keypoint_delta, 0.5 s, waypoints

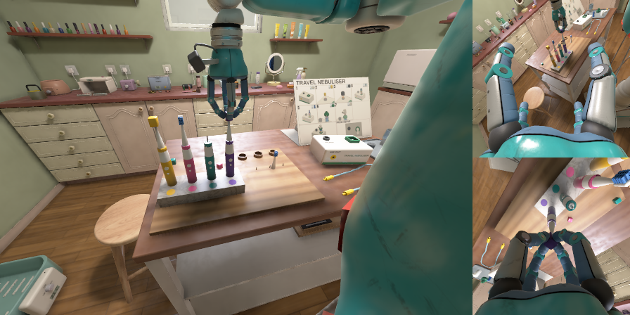R -18 116 371, 0 100 0, -22 0 98, 11, tips 0 -12 122, 12 0 122, 0 12 123, -13 0 122. L -356 -71 -8, 49 40 78, 86 -40 -33, 126, tips 0 73 123, 73 0 123, 0 -73 123, -73 0 123. Base. Head -49 33. Camera 349, 0 55 84, 100 0 0

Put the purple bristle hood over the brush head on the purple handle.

R500501500502500491498501509t500494501i506500501m500506501r494500501 L500500500 B500500500 E501500
